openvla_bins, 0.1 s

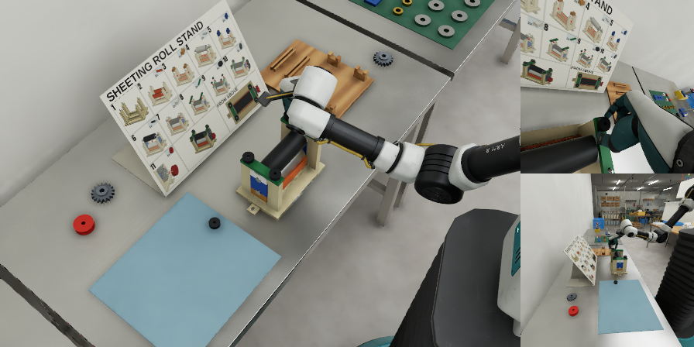R 71 -141 1419, 1 58 82, -27 -78 56, 17, tips 15 24 124, 15 69 125, 7 44 68, -10 41 60, -21 39 54. Base. Camera 1233, 0 -57 -82

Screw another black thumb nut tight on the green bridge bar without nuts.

128 128 128 128 104 95 44 128 128 128 128 128 128 128 128 128 128 128 128 128 128 128 128 128 128
